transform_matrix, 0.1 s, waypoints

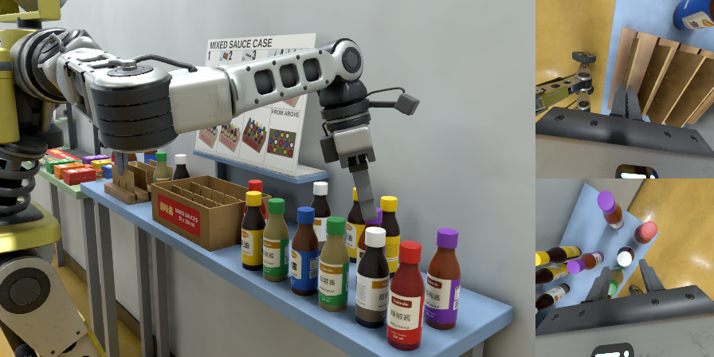R 336 -578 187, 18 -19 -97, -71 -70 0, 50. L 336 340 81, 0 0 -100, 100 0 0, 2. Base. Camera -213 -1031 390, 61 76 -23, 78 -62 0
right matrix: 0.678 -0.713 0.180 0.336 -0.688 -0.701 -0.187 -0.578 0.260 0.003 -0.966 0.187; gripper: 0.050
left matrix: 0.003 1.000 0.000 0.336 1.000 -0.003 -0.001 0.340 -0.001 0.000 -1.000 0.081; gripper: 0.002
base: 0.000 0.000 0.000

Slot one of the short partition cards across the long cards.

right matrix: 0.686 -0.705 0.180 0.336 -0.682 -0.709 -0.179 -0.578 0.253 0.000 -0.967 0.187
left matrix: 0.002 1.000 0.004 0.336 1.000 -0.002 -0.001 0.338 -0.001 0.004 -1.000 0.129; gripper: 0.000
